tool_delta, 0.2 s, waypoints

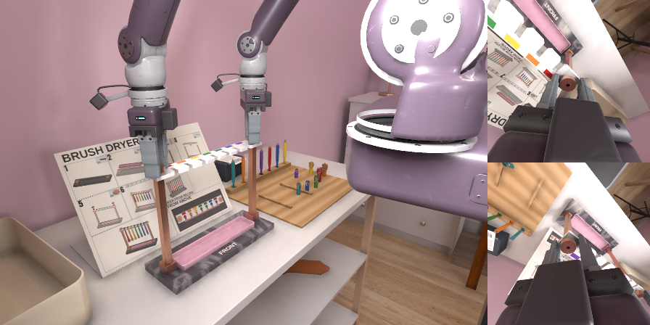R 20 217 787, 0 100 0, 15 0 -99, 39. L -173 218 573, 0 100 0, -7 0 -100, 39. Base. Camera 486, 0 35 94, 100 1 0

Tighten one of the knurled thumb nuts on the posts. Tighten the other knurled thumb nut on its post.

R500499500500500443500 L501500500500500443500 B500500500
